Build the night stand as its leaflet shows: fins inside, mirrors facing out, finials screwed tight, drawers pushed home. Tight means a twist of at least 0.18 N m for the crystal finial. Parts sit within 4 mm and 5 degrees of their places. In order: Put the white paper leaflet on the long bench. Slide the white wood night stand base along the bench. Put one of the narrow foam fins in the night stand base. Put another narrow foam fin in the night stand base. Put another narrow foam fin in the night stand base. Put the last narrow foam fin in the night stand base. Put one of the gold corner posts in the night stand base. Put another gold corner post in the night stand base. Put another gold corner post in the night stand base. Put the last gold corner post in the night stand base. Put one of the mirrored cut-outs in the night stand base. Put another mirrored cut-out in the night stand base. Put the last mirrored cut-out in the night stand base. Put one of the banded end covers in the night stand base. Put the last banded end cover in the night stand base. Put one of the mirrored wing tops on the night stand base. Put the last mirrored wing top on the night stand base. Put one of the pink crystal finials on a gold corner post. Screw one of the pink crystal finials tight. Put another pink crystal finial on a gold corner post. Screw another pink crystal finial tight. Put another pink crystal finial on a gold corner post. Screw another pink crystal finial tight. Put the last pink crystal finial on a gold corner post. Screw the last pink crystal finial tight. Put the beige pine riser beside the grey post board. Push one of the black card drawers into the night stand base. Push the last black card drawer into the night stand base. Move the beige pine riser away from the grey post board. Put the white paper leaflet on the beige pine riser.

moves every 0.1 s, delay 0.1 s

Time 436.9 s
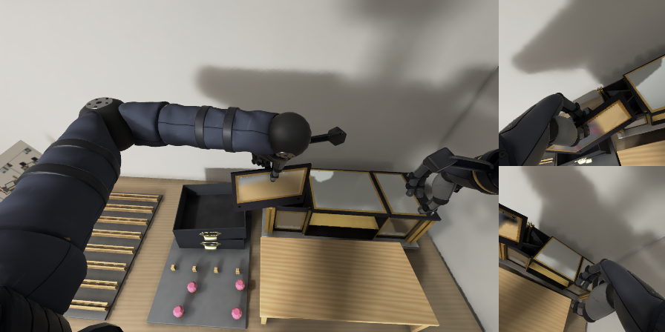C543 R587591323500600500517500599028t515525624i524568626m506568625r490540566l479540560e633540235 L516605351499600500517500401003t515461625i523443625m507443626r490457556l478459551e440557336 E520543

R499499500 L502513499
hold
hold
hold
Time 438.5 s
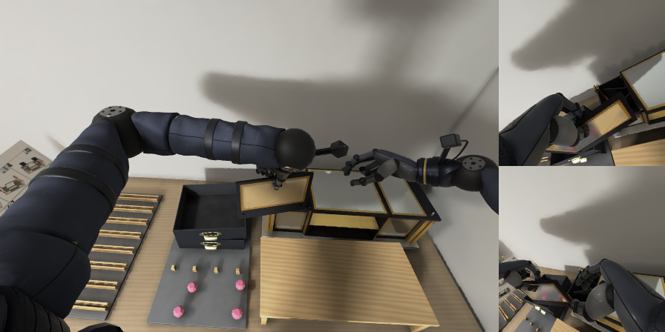C543 R563607354411544488487501599026t515526624i524567626m506567625r490540566l479540560e621579258 L517609351500600500518500402003t515461625i523443625m507443626r490457556l478459551e441559336 E520543

R481545513499496519500e455556522
R479538502499498511500e466541510
R479522498499499505500e480524502
R481511496e492512498
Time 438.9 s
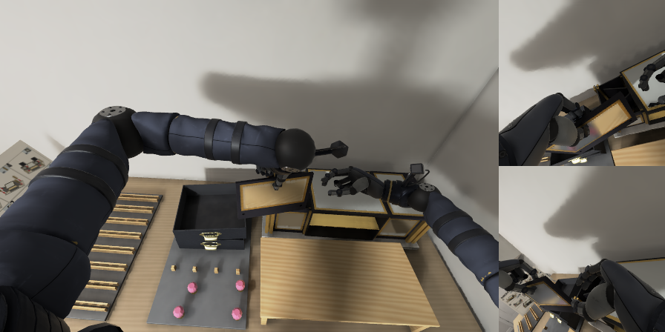C543 R554622357405525483482500598026t515526624i524567626m506567625r490540566l479540560e606597264 L517609351500600500518500402003t515461625i523443625m507443626r490457556l478459551e442559336 E520543

R488503498
hold
R499500500 Lt501487496i500506498m499508497
hold
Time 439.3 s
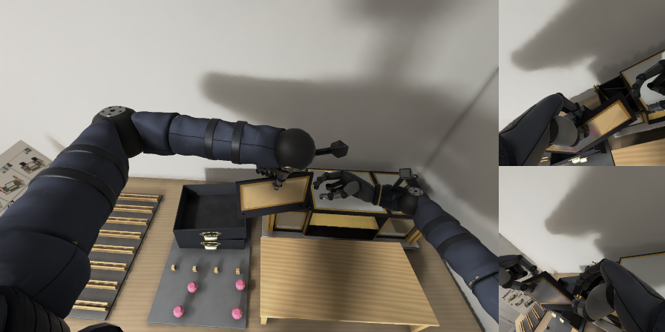C543 R551623357405525483482500598026t515526624i524567626m506567625r490540566l479540560e605598264 L517609351500600500518500402003t515461625i524443625m507443626r490457556l478459551e441559336 E520543

R499500499
R493502498499500499500
R486504497498500499500
R482505496498500499500
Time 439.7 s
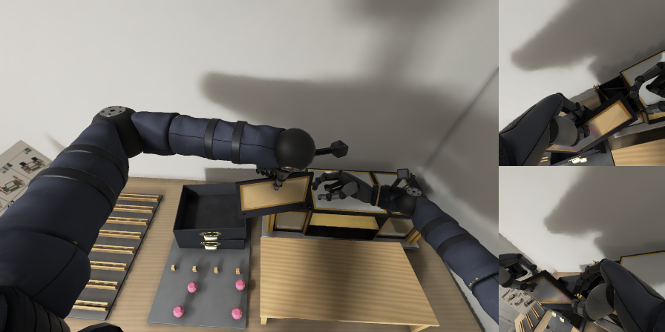C543 R548624356405526483482502598026t515526624i524567626m506567625r490540566l479540560e605599263 L517609351500600500518500402003t515461625i525443625m507443626r490457556l478459551e441559336 E520543

R481505496
R483505497
R485504497499500500500
R491502498
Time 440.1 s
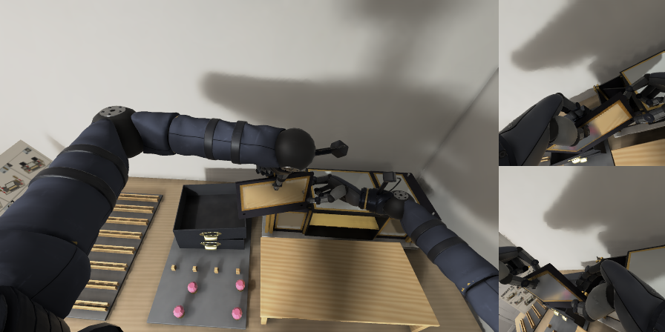C543 R541626355405526482482503598026t515526624i524567626m506567625r490540566l479540560e604601263 L517609351500600500518500402003t515461625i525443625m507443626r490457556l478459551e441559336 E520543

R496501499
hold
Rt500503500i500495499m500497500
Rt500505500i500493499m500495500
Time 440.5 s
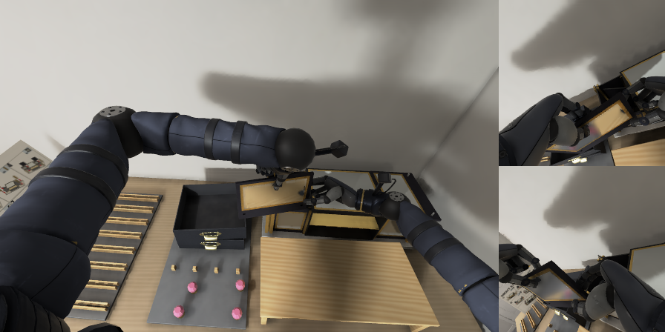C543 R540626355405526482482504598025t515527624i524566626m506566625r490540566l479540560e604601262 L517609351500600500518500402003t515461625i525443625m507443626r490457556l478459551e441559336 E520543

Ri500494500m500495500
Rt500504500i500496500m500495500
Rt500504500i500495500m500495500
Rt500504500i500495500m500495500
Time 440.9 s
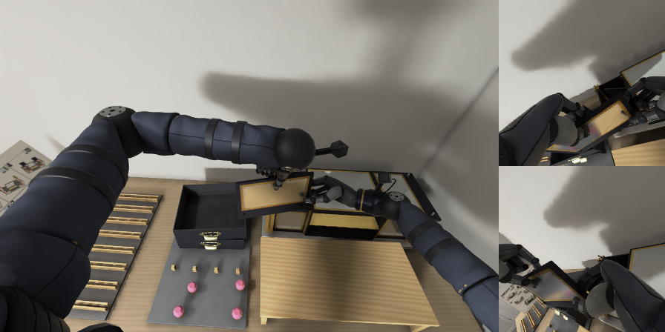C543 R540626355405526482482504598012t515532624i524559625m506560625r490540566l479540560e604601262 L517609351500600500518500402003t515461625i525443625m507443626r490457556l478459551e441559336 E520543

Rt500504500i500495500m500495500
Rt500504500i500495500m500495500
Rt500501500i500499500m500495500
Rt500503499i499498499m500499499
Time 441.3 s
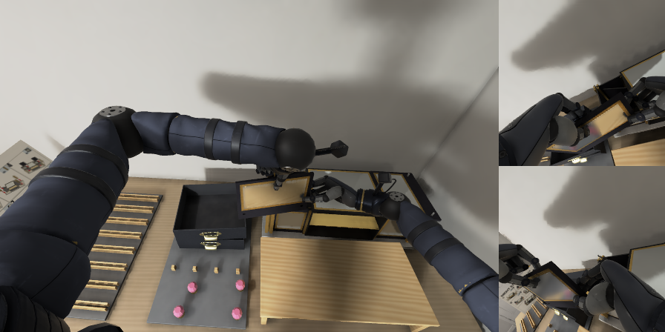C543 R540626355405526482482504598006t515534625i524555626m506555626r490540566l479540560e604601262 L517609351500600500518500402003t515461625i525443625m507443626r490457556l478459551e441559336 E520543

Rt500508497i499497498m500498498r500500499l500500499
Rt501512496i499495498m500497497r500500497l500500497
Rt501512496i499494498m500495497
Rr500500497l501500497
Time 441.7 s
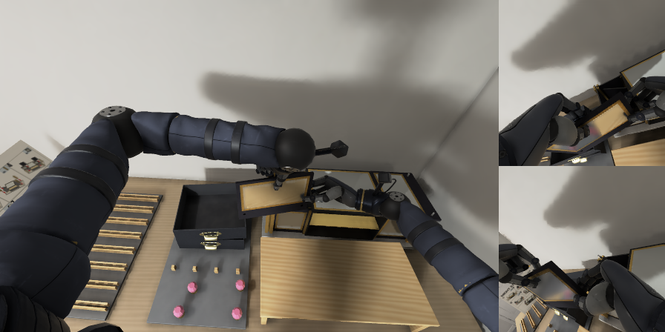C543 R540626355405526482482504598004t515536624i524555625m506555625r490540563l479540557e604601262 L517609351500600500518500402003t515461625i525443625m507443626r490457556l478459551e441559336 E520543

Rr500500497
Ri498494498r500500497l500500498
Rm499495498r500500497l500500498
Lt502489497i499504499m499506497
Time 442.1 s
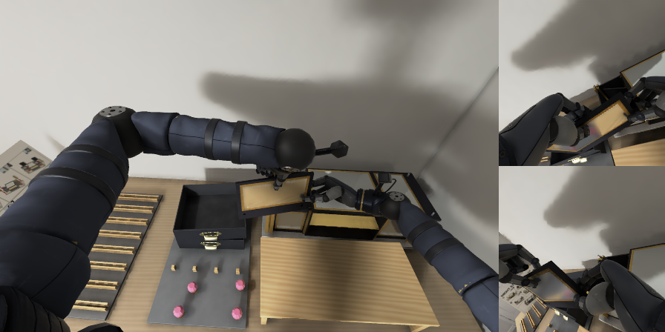C543 R540626355405526482482504598004t515536624i524555625m506555625r491540560l479540554e604601262 L517609351500600500518500402003t515461625i525443625m507443626r490457556l478459551e441559336 E520543

Rr500501497l500501498 Lt501496499i499502500m500502499
Lt500501500i500499500m500499500
Lt500502500i500498500m500498500
Rr499501499l500501498 Lt500503500i500497500m500497500
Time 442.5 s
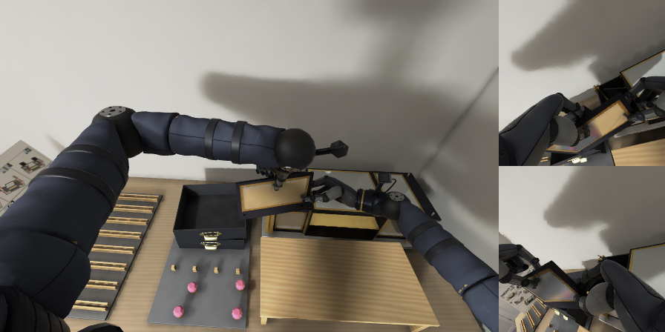C543 R540626355405526482482504598004t515536624i524555625m506555625r491541557l479541552e604601262 L517609351500600500518500402007t515463625i525442626m506442626r490457556l478459551e441559336 E520543

Lt500504500i500496500m500496500
Lt500511499i500490499m500491499r500501502l501502502
Rr500502499 Lt500510499i500491500m500492499r500502506l501502505
Li499495500r500501504l500502505
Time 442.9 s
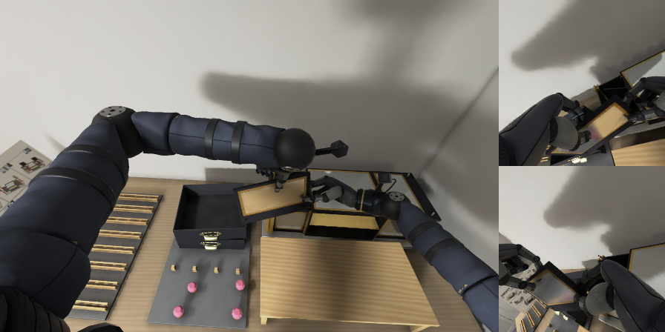C543 R540626355405526482482504598004t515536624i524555626m506555625r490542556l478542551e604601262 L517609351500600500518500402024t515472625i524433625m506433626r490458559l479460553e441559336 E520543

Lr500503504
Lr500502504l500500502
hold
L500499500l501500502
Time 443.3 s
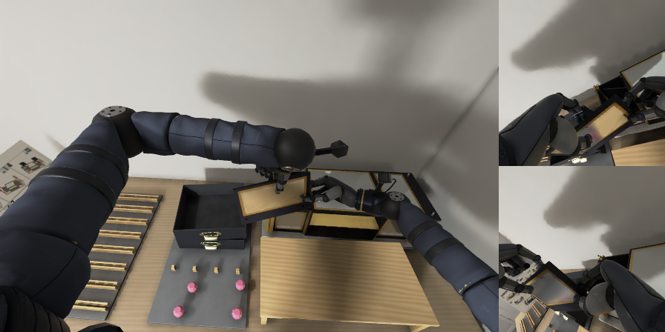C543 R540626355405526482482504598004t515536624i524555626m506555625r490543556l478542551e604601262 L517609351500600500518500402029t515475624i524432625m507431625r490461564l478461557e441559336 E520543

L500492500r500499501
L500482500r500499501l500500502e499487501
Re501498500 L500472499r500499501e499475500
L500466499l500500501e500469499
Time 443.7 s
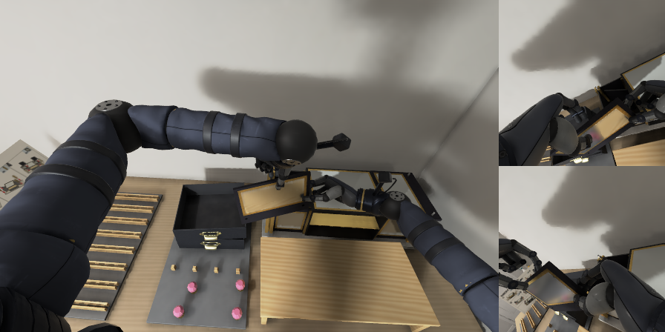C543 R540626355405526482482504598004t515536624i524555626m506555625r490543556l478542551e604601262 L517603351500600500517500402029t515475624i524432625m507431625r490460565l479461559e442556336 E520543

L500469499e500469498
L499476500e500473497
L500485501
R500500500 L500495500
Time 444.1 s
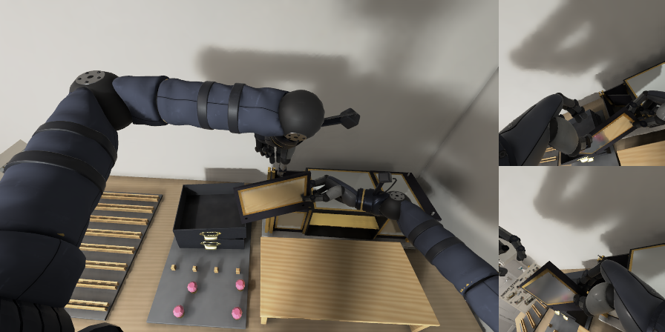C543 R540626355405526482482504598004t515536624i524555626m506554625r490543556l478542551e604600263 L517591351500600500518500402029t515475624i524432625m507431625r490460566l479461560e441543335 E520543

hold
hold
R500498500e499498500 L500498500e499498500
R500492500e499492500 L500492500e499492500
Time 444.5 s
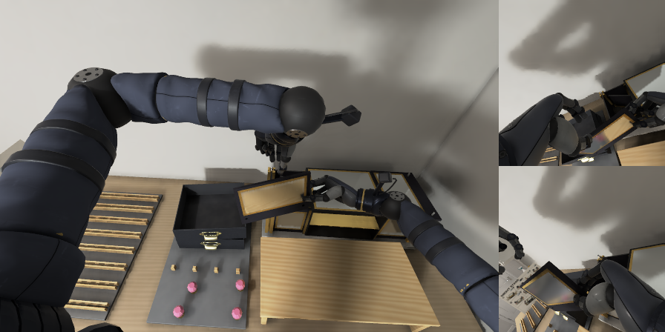C543 R540626355405526482482504598004t515536624i524555626m506555625r490543556l478542551e604601262 L517591351500600500517500402029t515475624i524432625m507431625r490460566l479461560e441543335 E520543

R500484500e500484500 L500484500e499484500
R500477499e502479499 L500477499e500479500
R500474499e502478499 L500474499e500478500
R500476499e501479499 L500476500e499478500
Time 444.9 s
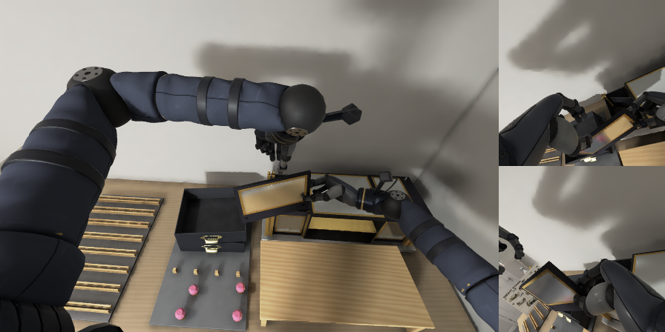C543 R540625355405526482483504598004t515536624i524555626m506555625r490543556l478542551e605600262 L517590351500600500518500402029t515475624i524432625m507431625r490460566l479461560e441542335 E520543

R500479500e500479500 L500479500e499479500
R499481500e500480500 L500481500e499480500
R499481500e500481500 L500481500e499481500
R500484500e498483500 L500485500e499483500
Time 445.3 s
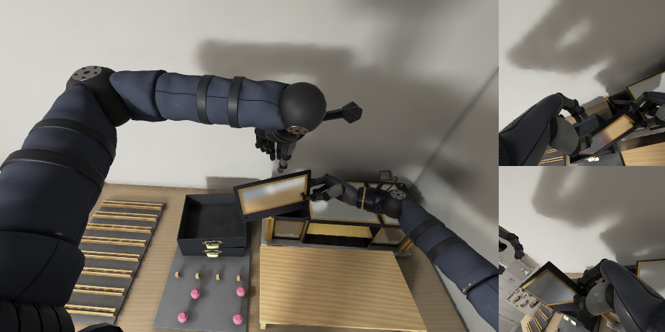C543 R540624355405526482482504598004t515536624i524555626m506555625r490543556l478542551e605600262 L517590351500600500518500402029t515475624i524432625m507431625r490460566l479461560e441542335 E520543

Re497488500 L500492500e499489501
Rt500511497m500496499
hold
R500499500 L500500500
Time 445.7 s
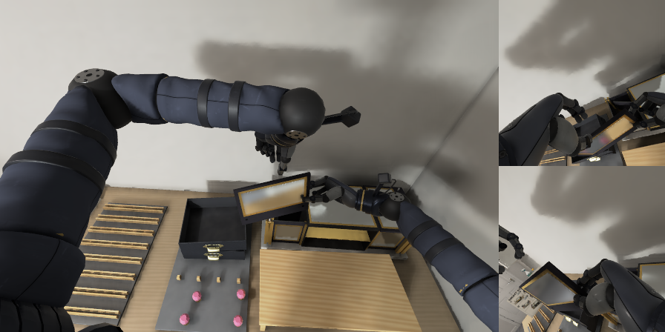C543 R540627355405526482482504598004t515536624i524555626m506555625r490543556l478542551e604601263 L517592351500600500517500402029t515475624i524432625m507431625r490460566l479461560e441543335 E520543

hold
R500499500
B500500503
B500500509
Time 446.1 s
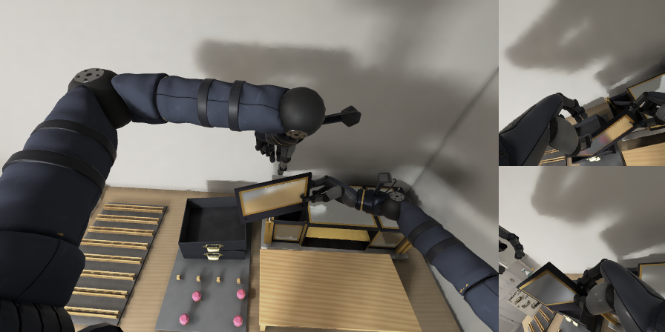C543 R540626355405526482482504598004t515536624i524555626m506555626r490543556l478542551e604601263 L517591351500600500518500402029t515475624i524432625m507431625r490460566l479461560e441543335 E520543

B500500517
B500500524
L497500500 B500500531
R498499500 B500500537
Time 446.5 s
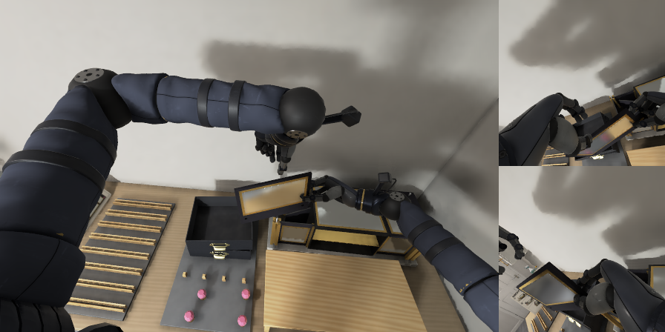C543 R540626355405526482482504598004t515536624i524555626m506555626r490543556l478542551e604601263 L517591351500600500518500402029t515475624i524432625m507431625r490460566l479461560e441543335 E520543

B500500543
B500500549
R499500500 B500500555
L499500500 B500500560
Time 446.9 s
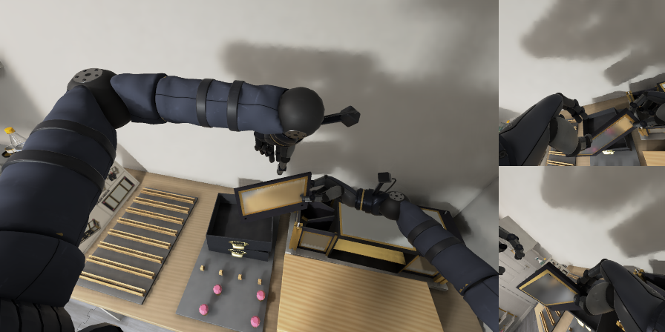C543 R540626355405526482482504598004t515536624i524555626m506555626r490543556l478542551e604601263 L517591351500600500518500402029t515475624i524432625m507431625r490460566l479461560e441543335 E520543

B500500564
B500500569
B500500573
B500500577
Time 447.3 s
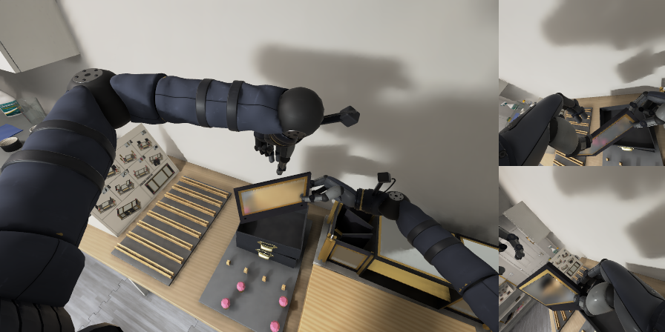C543 R540626355405526482482504598004t515536624i524555626m506555626r490543556l478542551e604601263 L517591351500600500518500402029t515475624i524432625m507431625r490460566l479461560e441543335 E520543

R499499500 L499499500 B500500579
B500500582
B500500584
B500500585
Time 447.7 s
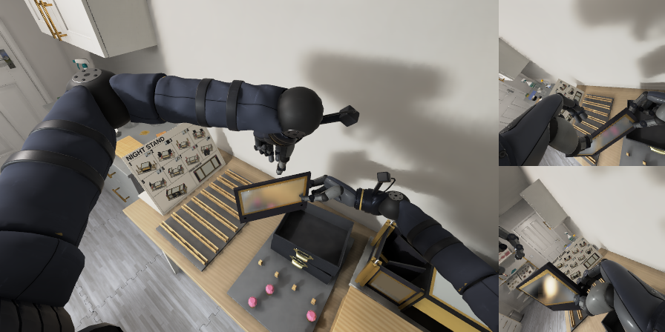C543 R539626355405526482482504598004t515536624i524555626m506555626r490543556l478542551e604601263 L517591351500600500518500402029t515475624i524432625m507431625r490460566l479461560e441543335 E520543

B500500586
B500500586
B500500585
B500500584
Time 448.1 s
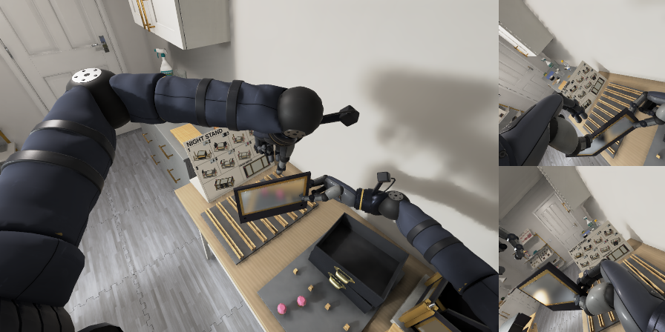C543 R539626355405526482482504598004t515536624i524555626m506555626r490543556l478542551e604601263 L517591351500600500518500402029t515475624i524432625m507431625r490460566l479461560e441543335 E520543

R500500499 B500500583
B500500580
B500500577
Rt502510496m500495497 B500500574
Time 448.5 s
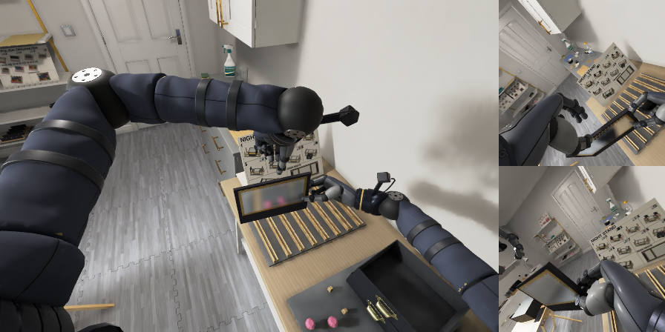C543 R539626355405526482482504598004t515536624i524555626m506555626r490543556l478542551e604601263 L517591351500600500518500402029t515475624i524432625m507431625r490460566l479461560e441543335 E520543

B500500570
B500500565
L501500499 B500500560
B500500555
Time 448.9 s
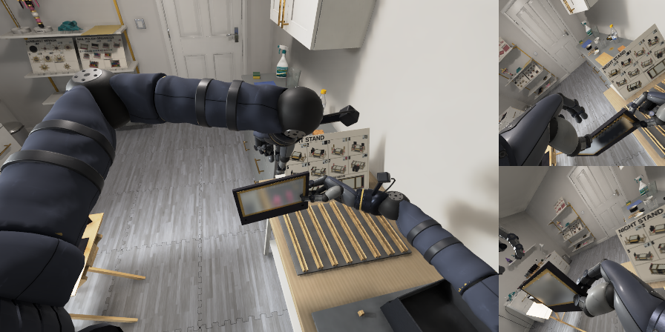C543 R539626355405526482482504598004t515536624i524555626m507554625r490543556l478542551e604601263 L517591351500600500518500402029t515475624i524432625m507431625r490460566l479461560e441543335 E520543

R501499499 B500500550
B500500544
B500500537
R501500499 B500500531
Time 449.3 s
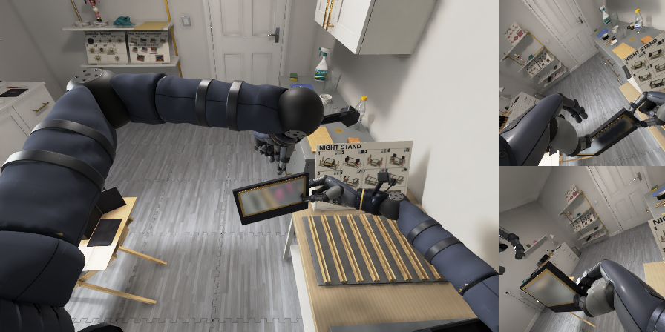C543 R540626355405526482482504598004t516536624i524555626m507554625r490543556l478542551e605601261 L517591351500600500518500402029t515475624i524432625m507431625r490460566l479461560e443543336 E520543

B500500524
L502500499 B500500517
R502500500 B500500510
B498500504
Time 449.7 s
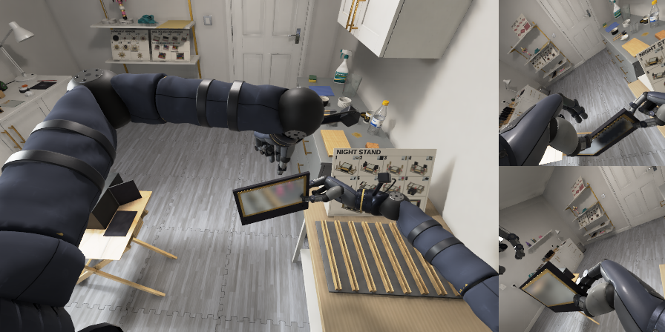C543 R540626355405527482482504598004t516536624i524555626m507554625r490543556l478542551e604601262 L517591351500600500517500402029t515475624i524432625m507431625r490460566l479461560e441543335 E520543

B490500500
L500499499 B476500499
B462500499
B451500499
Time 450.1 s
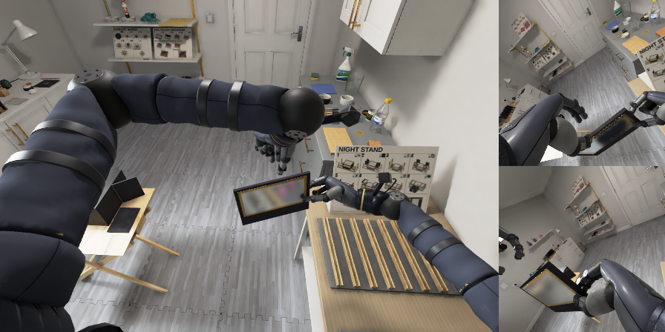C543 R540627354405526482482504598004t516536624i524555626m507554625r490543556l478542551e603601259 L517592350499600499518499402029t515475624i524432625m507431625r490460566l479461560e440543331 E520543

R496495490 B444500498
B440500498
B441500498
B446500499
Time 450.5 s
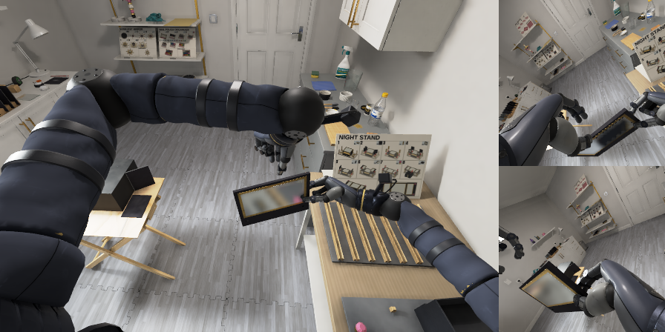C542 R540626355405527482482503598004t516536624i524555626m507554625r490543556l478542551e606601267 L517591351500600500518500402029t515475624i524432625m507431625r490460566l479461560e443543339 E520543

B456500499
B469500499
B484500500
B496500496
